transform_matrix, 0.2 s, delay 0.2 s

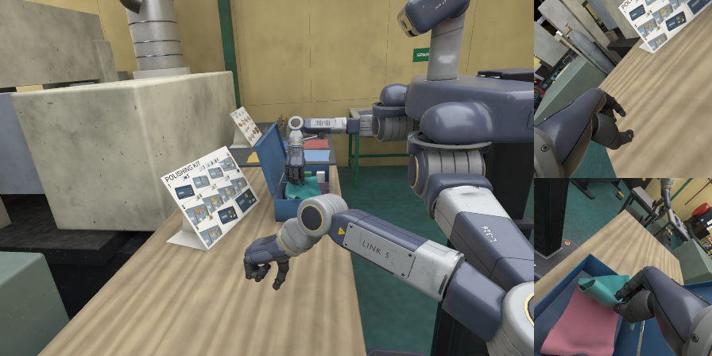R 388 -383 141, 0 0 -100, 0 100 0, 0, tips 16 33 125, 26 47 124, 4 50 125, -13 48 122, -27 49 109. L 421 246 163, 10 -4 -99, -93 34 -11, 17, tips 15 -25 125, 15 -69 126, 6 -43 74, -10 -40 66, -22 -39 59. Base. Camera 299 776 603, 18 -92 -35, -98 -16 -8
right matrix: -1.000 0.002 0.001 0.388 0.002 1.000 -0.002 -0.383 -0.001 -0.002 -1.000 0.141; gripper: 0.000; thumb: 0.016 0.033 0.125; index: 0.026 0.047 0.124; middle: 0.004 0.050 0.125; ring: -0.013 0.048 0.122; little: -0.027 0.049 0.109
left matrix: -0.346 -0.933 0.101 0.421 -0.938 0.344 -0.038 0.246 0.000 -0.108 -0.994 0.163; gripper: 0.017; thumb: 0.015 -0.025 0.125; index: 0.015 -0.069 0.126; middle: 0.006 -0.043 0.074; ring: -0.010 -0.040 0.066; little: -0.022 -0.039 0.059
base: 0.000 0.000 0.000

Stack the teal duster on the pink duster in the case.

right matrix: -1.000 0.002 0.000 0.389 0.002 1.000 -0.004 -0.409 0.000 -0.004 -1.000 0.124; thumb: 0.017 0.060 0.115; index: 0.019 0.037 0.120; middle: 0.004 0.043 0.121; ring: -0.013 0.047 0.122
left matrix: -0.346 -0.933 0.101 0.420 -0.938 0.344 -0.039 0.246 0.001 -0.108 -0.994 0.163; thumb: 0.015 -0.024 0.125; index: 0.015 -0.070 0.126; middle: 0.006 -0.043 0.073; little: -0.021 -0.039 0.059
